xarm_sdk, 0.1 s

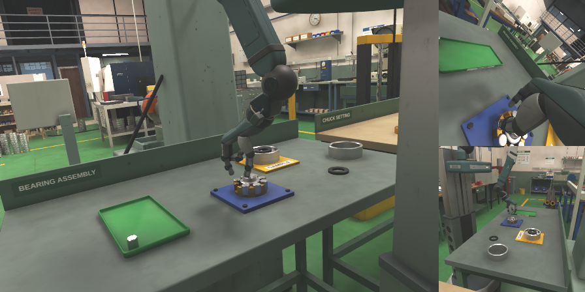R 326 210 83, 0 0 -100, 81 59 0, 18, tips 15 24 125, 16 70 126, 6 44 74. Base. Camera -348 425 318, 94 -24 -23, -27 -96 -9
arm.set_servo_cartesian([325.6, 209.8, 83.3, 180.0, 0.2, 125.9])
arm.set_gripper_position(156)
arm.move_thumb(15.2, 24.2, 124.6)
arm.move_index(15.5, 70.0, 125.8)
arm.move_middle(6.4, 43.6, 73.7)
base.move(0.0, 0.0, 0.0)

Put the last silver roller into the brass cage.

arm.set_servo_cartesian([302.2, 259.5, 84.2, 180.0, 0.2, 134.4])
arm.set_gripper_position(151)
arm.move_thumb(15.0, 24.1, 124.6)
arm.move_index(15.4, 69.8, 125.8)
arm.move_middle(6.4, 43.7, 73.9)
base.move(-0.1, 0.0, 0.0)
